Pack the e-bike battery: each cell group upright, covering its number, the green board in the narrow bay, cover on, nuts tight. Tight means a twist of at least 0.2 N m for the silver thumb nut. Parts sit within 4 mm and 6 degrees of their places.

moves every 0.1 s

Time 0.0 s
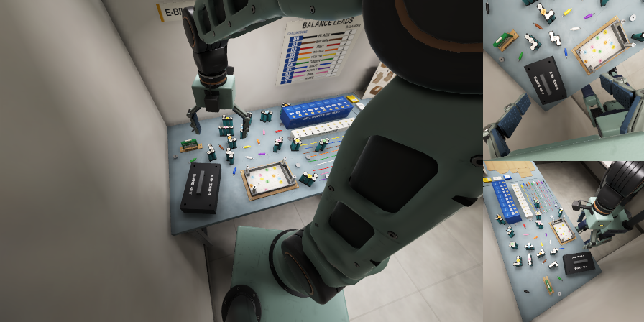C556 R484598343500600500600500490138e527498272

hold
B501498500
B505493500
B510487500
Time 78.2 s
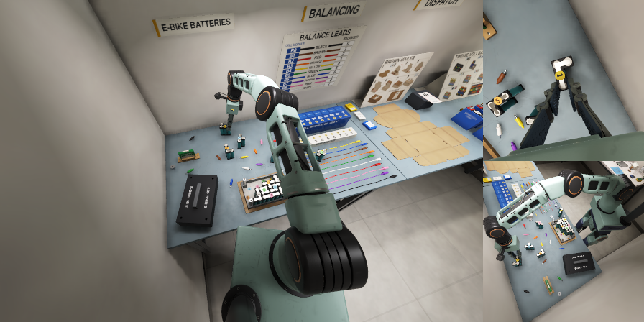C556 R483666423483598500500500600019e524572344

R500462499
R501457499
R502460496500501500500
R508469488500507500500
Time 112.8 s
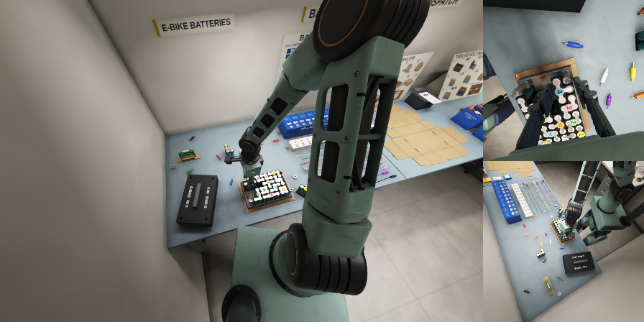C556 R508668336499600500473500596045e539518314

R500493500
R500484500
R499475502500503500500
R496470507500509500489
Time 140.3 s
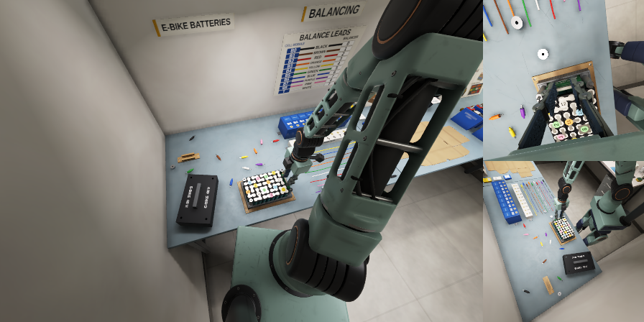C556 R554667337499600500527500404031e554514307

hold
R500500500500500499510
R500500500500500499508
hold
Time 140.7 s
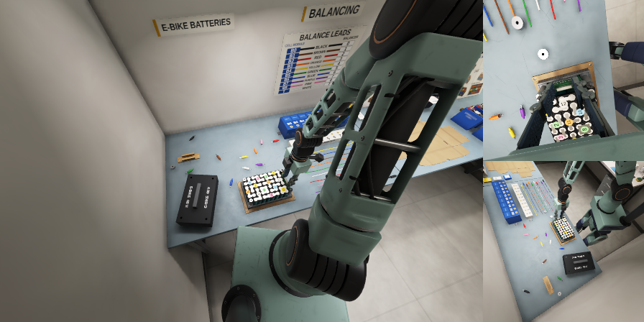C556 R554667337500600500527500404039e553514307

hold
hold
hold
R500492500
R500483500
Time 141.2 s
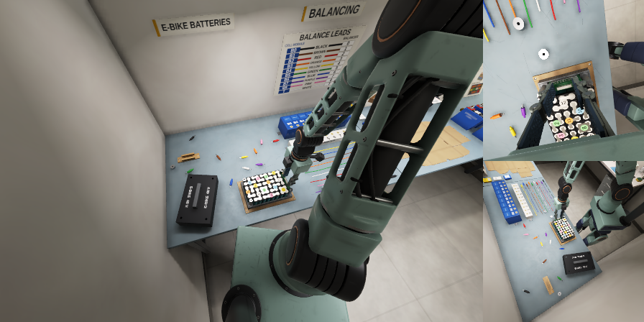C556 R554664337500600500527500404039e553513306

R497474499500498500500e503484475
R491470498500496501500e499483471
R476475495500491500500e488485476
R457485491500485500500
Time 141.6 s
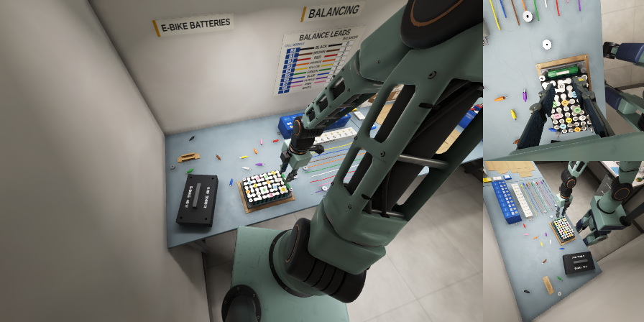C556 R549654336500600500534500406039e551507295

R445494490500481500500
R440499489499479500500
R437501488499477501500
R437501487500476501500
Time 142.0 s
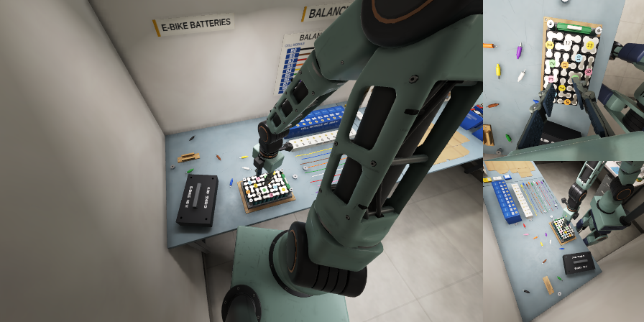C556 R520652331501600500565499424039e540505294

R438501487500475501500
R437501488500474501500
R438501489500475501500e478507512
R436501488500475501500e477509513
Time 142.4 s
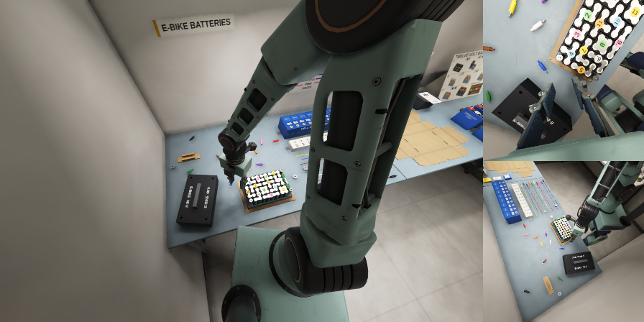C556 R493653326501600500589499454039e529507297

R437501487499476501500
R438501488499477501500
R441501489500480501500
R446501489500484501500
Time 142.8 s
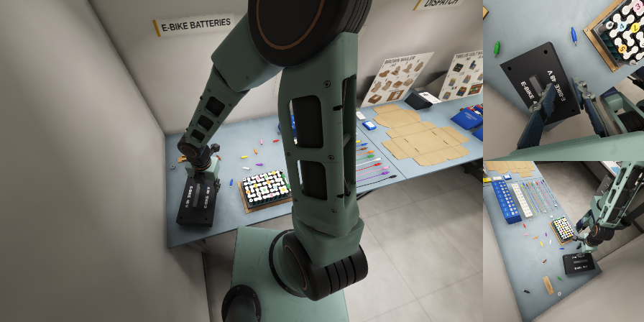C556 R470653321501600500598499482039e517512302

R455502491500488501500
R466504494500491501500
R479506496
R489507497
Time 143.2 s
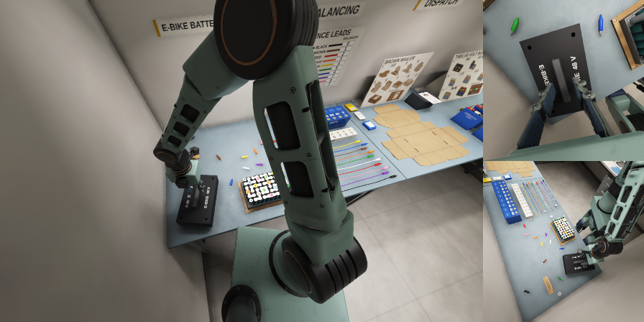C556 R454655318501600500600499496039e508517305

R496505499
R499502500
hold
hold
hold
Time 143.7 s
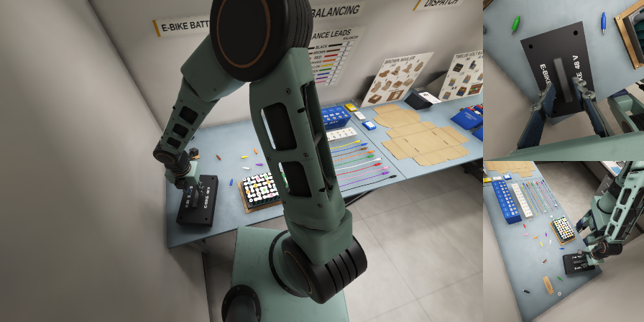C556 R453656318500600500600500496039e506518306

R500505501
R501511501
R500516501e493509508
R500518500e491511508
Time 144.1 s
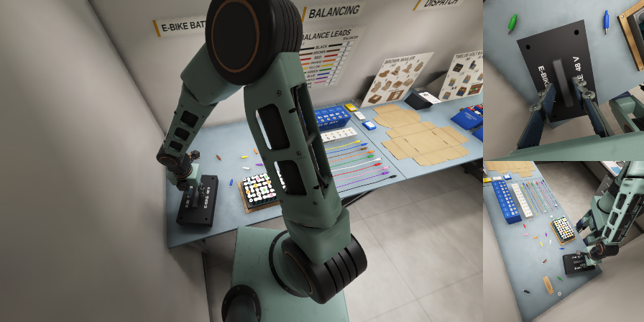C556 R453660318500600500600500496039e504520308

R500516500e492509506
R500510500
R500504500
hold
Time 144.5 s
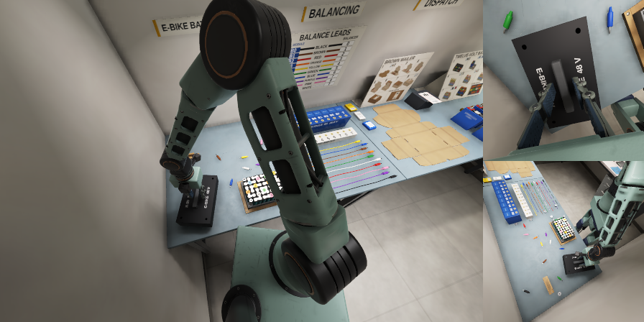C556 R453665318500600500600500496039e502523309

hold
R500500500500500500469
hold
hold
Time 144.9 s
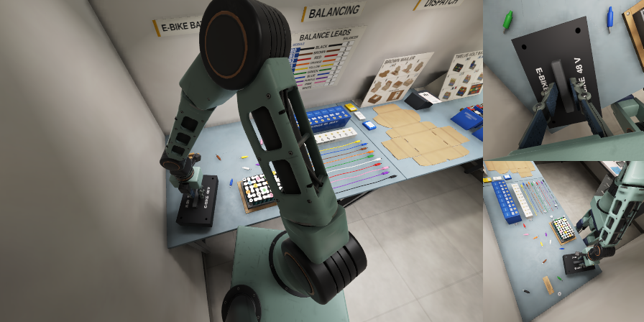C556 R453665318500600500600500496029e502523309

hold
hold
hold
hold
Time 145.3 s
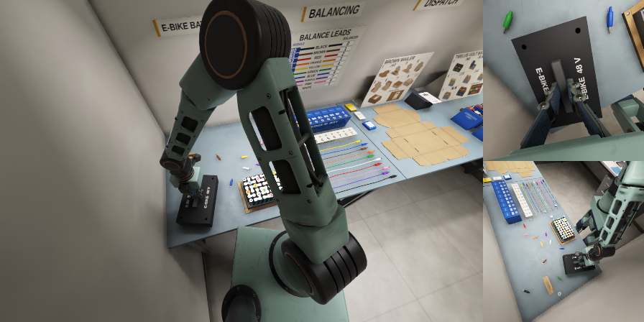C556 R453665318500600500600500496017e502523309

hold
R500493500
R500483500
R500469500
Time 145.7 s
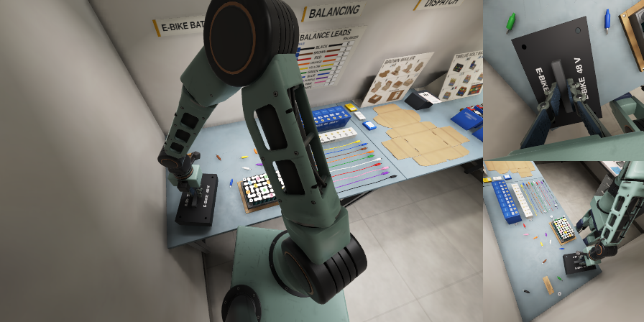C556 R453660318500600500600500496017e504521308

R500459500
R501454500
R505458500500501500500
R518468503500505500500
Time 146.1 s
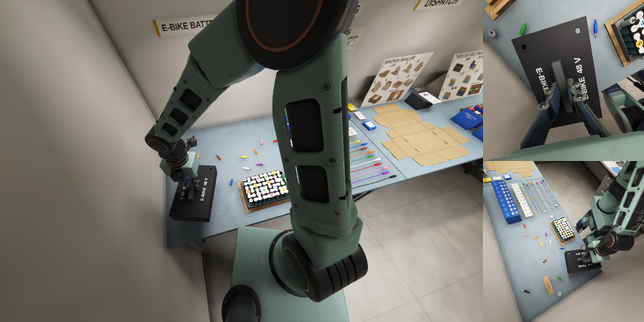C556 R454644318500600500600500495017e513511300

R534480506500511500500
R549490509500519500500
R558497510500526499500e527486480
R561499510499531499500e525488480
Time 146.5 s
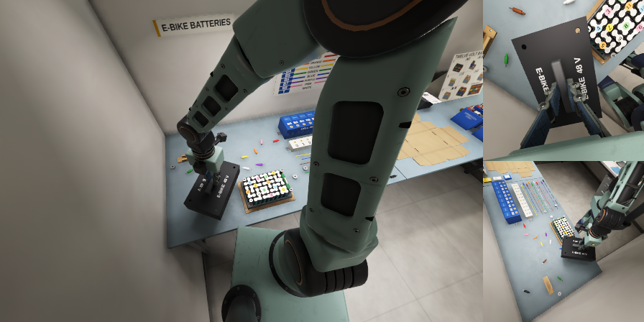C556 R477638322499600500593501462017e525504290

R560499510499532500500
R559500510500533499500
R560500510500534499500
R560499511500532499500
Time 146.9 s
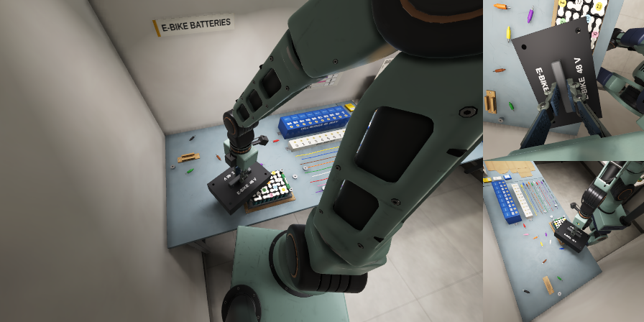C556 R503638326499600500563501422017e533500281

R560499511500531499500
R556500509500526499500
R548501508500520499500
R537506506500513499500
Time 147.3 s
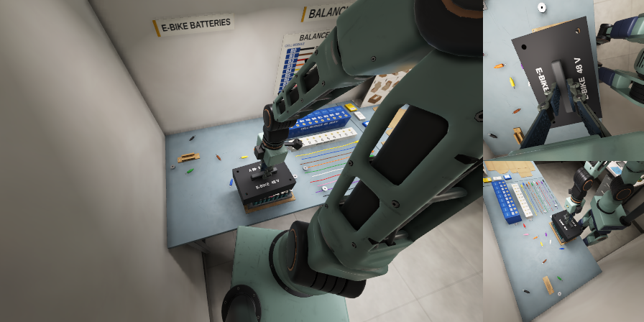C556 R525639330499600500531500405017e538499278

R525512505500507499500
R512520503
R503525501
R500526500
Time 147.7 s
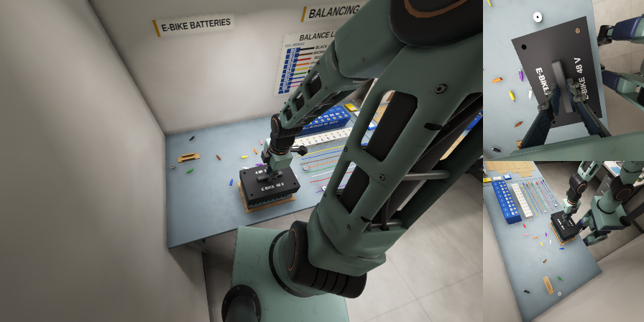C556 R530647331499600500527500404017e541502286

R500525500
R500520500
R499514500
R499507500
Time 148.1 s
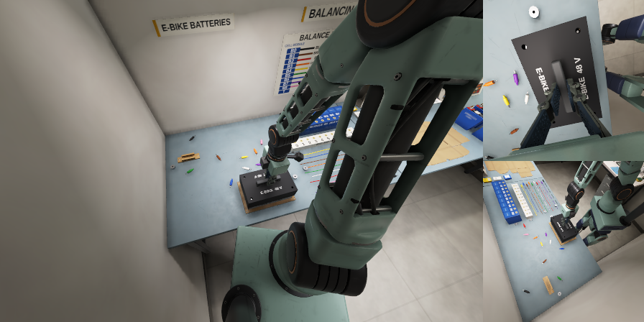C556 R530656331499600500527500404017e540506296

hold
hold
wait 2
R500502500
R500504500
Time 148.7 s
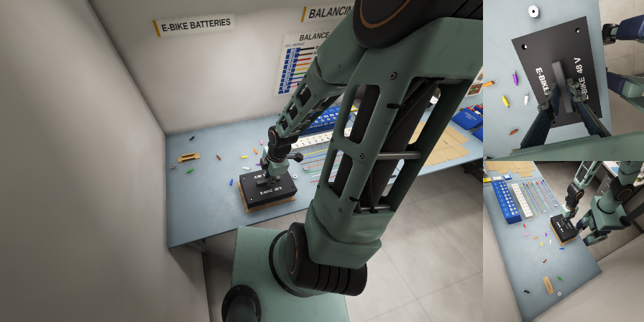C556 R530657331499600500527500404017e540506297

R500506500500501500500
R500507499
R500507499
R500505500
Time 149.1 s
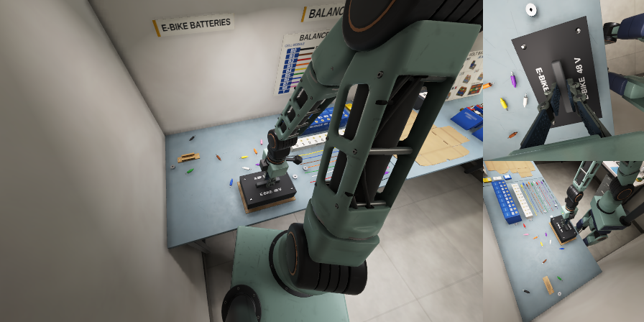C556 R530660331499600500527500404017e539508300

R500503500
hold
hold
hold
R500500500500500500519
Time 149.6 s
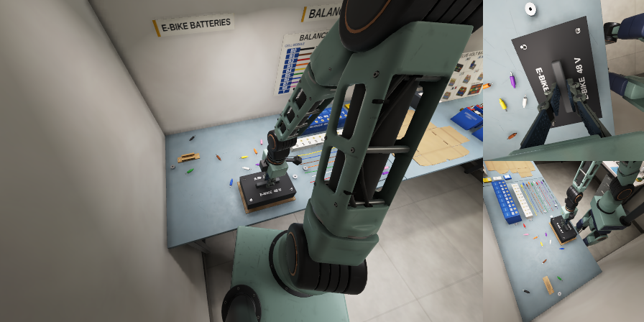C556 R530661331500600500527500404017e539509301

hold
hold
hold
hold
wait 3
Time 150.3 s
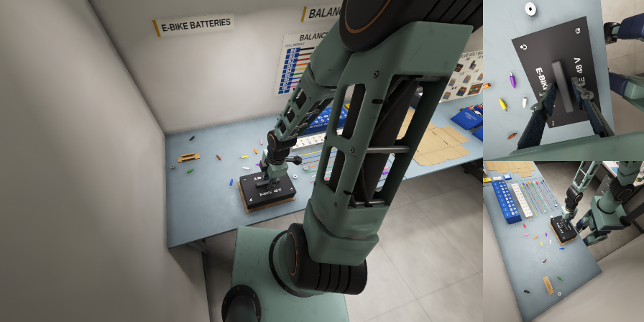C556 R530661331500600500527500404036e539509301

R500493500
R499485500500499500500
R494478501500494499500e504489479
R485475505500486499503
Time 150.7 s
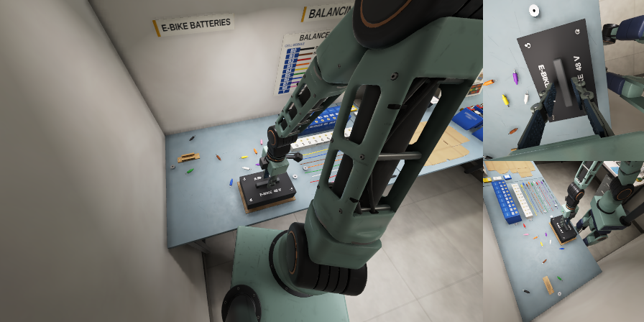C556 R529655331500600500530500405036e540506296

R471482510501476498500
R457491513501467498500
R449497515501461498500
R448500516502458498500
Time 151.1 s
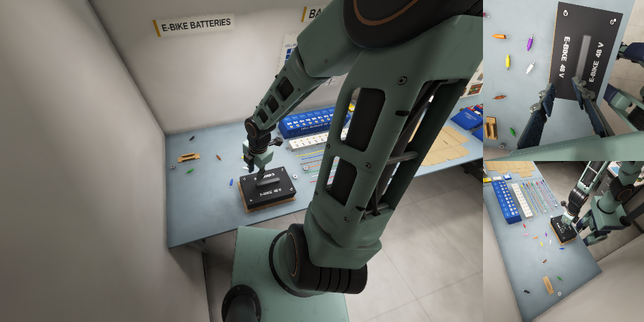C556 R513650336503600502570500428039e535505295

R450501515503458498500
R452500515504458499500
R455500514504458500500
R457500513504458500500e496511517
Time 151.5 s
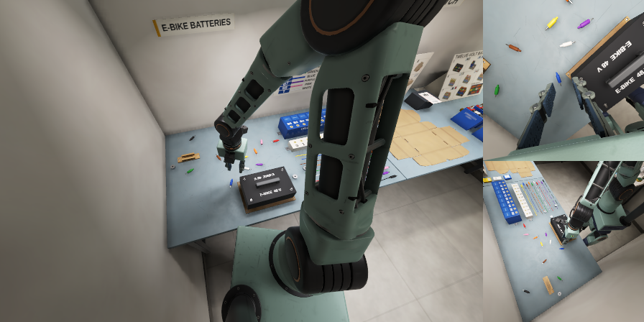C556 R494650342502600508597500477039e529509302

R457500513503458501500
R458501513503458501500
R458501513504458502500
R458500512503458502500
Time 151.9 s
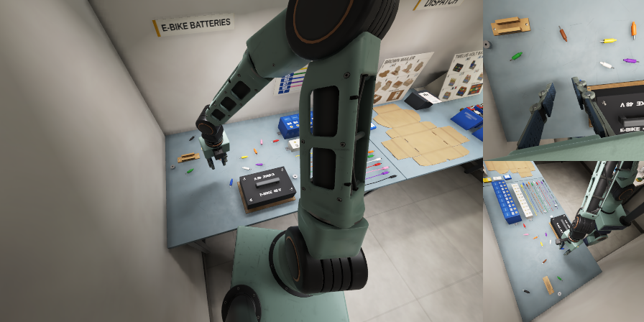C556 R473650349494599512588500548039e528516311

R458500513503459503500
R457501513502458503500
R457501513502458503500
R456500513502458504500e506539534
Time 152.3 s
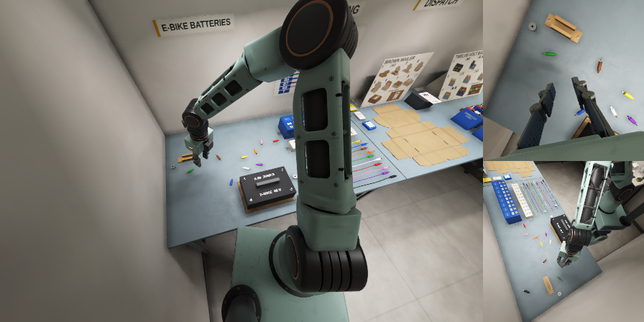C556 R454651354483598508543500590039e529527323

R454500514501458504500
R452501515501459504500
R449501514500459504500
R448501514500461504500
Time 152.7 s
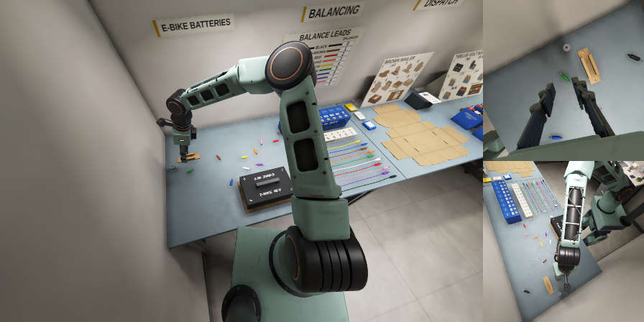C556 R436651360477597497489501599039e525549337

R452502514500467503500
R458505513500473503500
R468511510500483502500
R479518507501491501500
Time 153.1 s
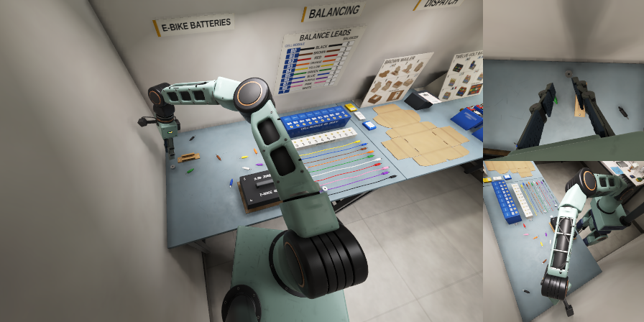C556 R415653366478596483444502583039e507567339

R488526504
R496532502e496521502
R500533502501500501500
R500531501
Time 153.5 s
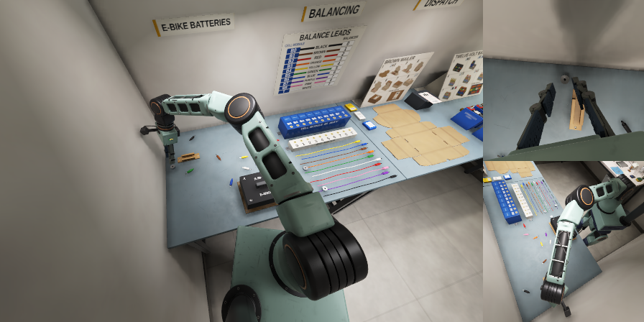C556 R412666367478596483442501581039e503577339

R500522500
R500514500
R500506501
R500502500
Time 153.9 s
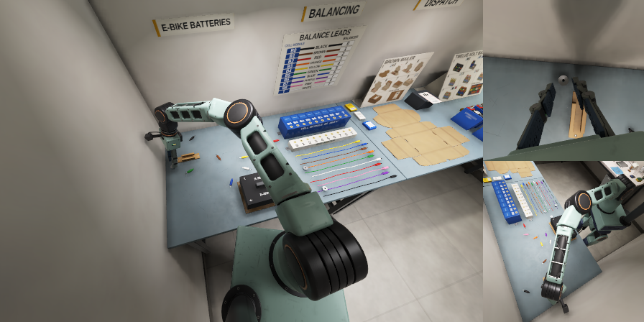C556 R412673367478596484441500581039e502580339

hold
hold
hold
R498504499
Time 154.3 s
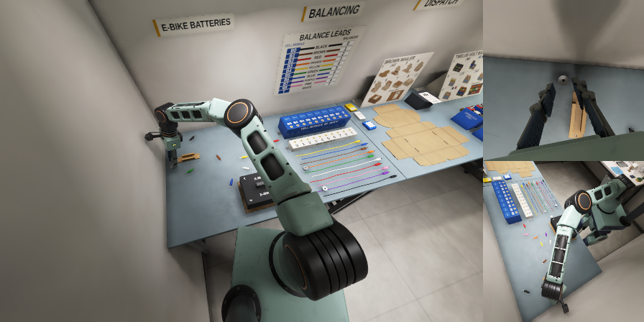C556 R412673367478596484442500581039e502580339

R497508498
R496514497
R496516498
R496514498
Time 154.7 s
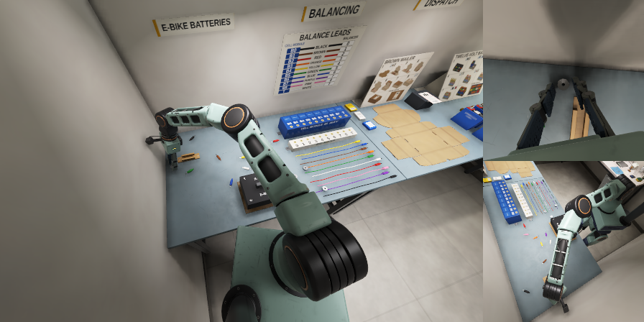C556 R411678366478596484442500581039e500584338

R498509498
R499504499
hold
hold
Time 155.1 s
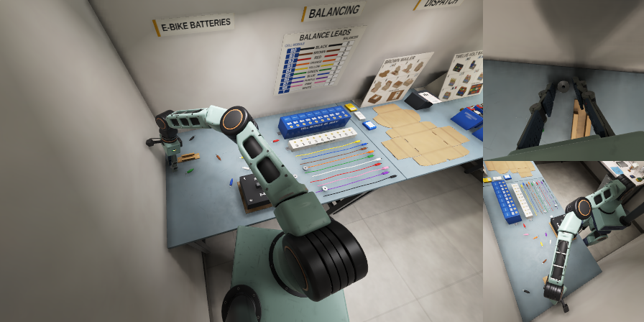C556 R410681365478596484442500581039e499585338

R500500500500500500472
hold
hold
hold
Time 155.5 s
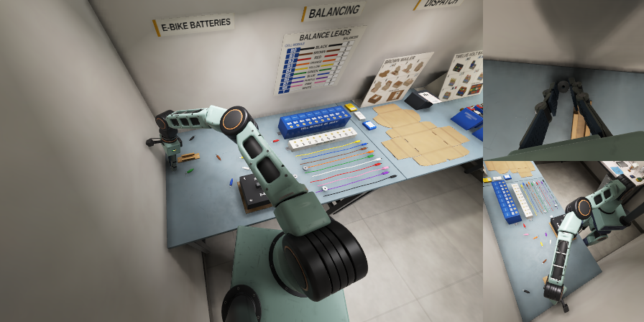C556 R410681365478596484442500581024e499585338

hold
hold
hold
hold
R500493500
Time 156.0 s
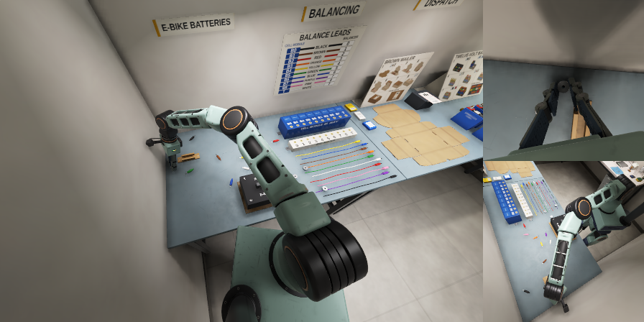C556 R410681365478596484442500581023e499585338

R500484500
R500471500
R500462500
R500455500e506477500
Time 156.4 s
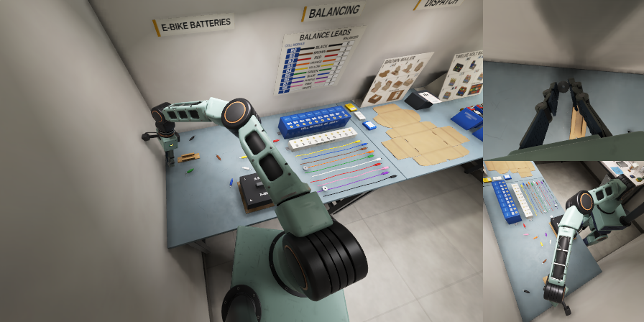C556 R410669365477596484442500581023e501577338

R502456499
R509463497500499500500
R519471495500497500500
R535483490499493500500
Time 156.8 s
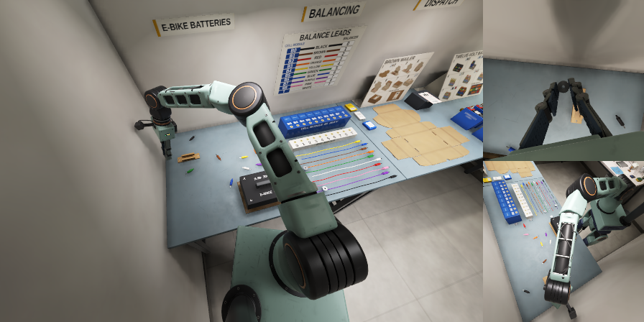C556 R414653364478596485440499580023e507567339

R549492487499488500500e547483509
R556497485499484500500e551488508
R559499483499482499500e550491505
R560501483499480499500e548491501
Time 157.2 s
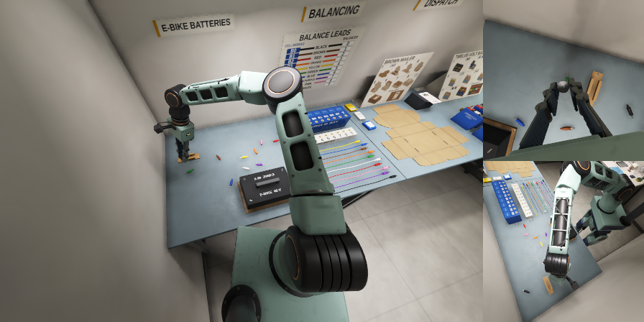C556 R437651357481596480424499566023e529560342

R559501484499479499500e545492498
R560501483499479499500e545494496
R560501483499478499500e544496494
R560501483499478499500e543496492
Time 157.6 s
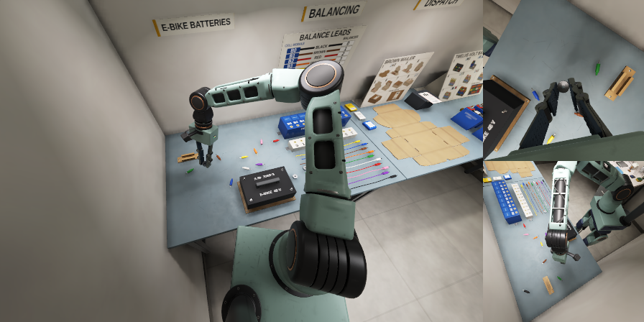C556 R463651350489596475408499539023e549556340

R559500484499479499500
R559500484499481499500
R556500484499483500500
R550502486499486500500e536497484
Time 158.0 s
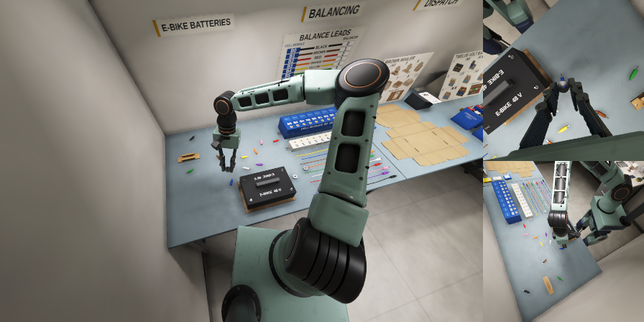C556 R486651344495596473401499515023e568553333

R542503489499490499500e529501487
R531507492499493499500
R521510494499496499500
R511511497
